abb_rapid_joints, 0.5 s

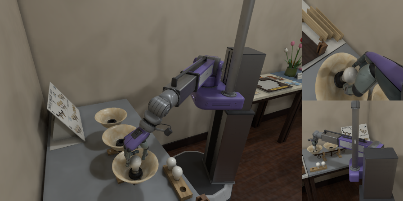R joints -58 90 190 -20 -58 34, 491 637 197, 0 -2 -100, 87 50 -1, 31, tips 15 13 122, 16 82 123, 6 35 83, -8 30 74, -18 31 65. Torso joints 703. Base. Camera 447 1177 726, -2 -90 -44, -100 2 1
MoveAbsJ [-58.3,89.7,189.8,-20.1,-58.5,34.1], vmax, fine, tool0;
g_MoveTo 30.9;
Set_thumb [15.0,12.6,122.1];
Set_index [15.5,82.1,123.1];
Set_middle [6.4,35.0,83.3];
Set_ring [-8.3,30.4,73.7];
Set_little [-17.6,31.5,64.7];
Set_torso [703.4];
Set_base [0.0,0.0,0.0];

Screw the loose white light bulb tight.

MoveAbsJ [-48.8,89.6,219.1,27.4,-63.9,-50.1], vmax, fine, tool0;
g_MoveTo 30.7;
Set_thumb [15.0,13.2,122.2];
Set_index [15.6,82.4,123.0];
Set_middle [6.0,36.1,86.4];
Set_ring [-8.5,31.7,78.2];
Set_little [-17.6,32.9,70.6];
Set_base [0.0,-0.1,0.0];
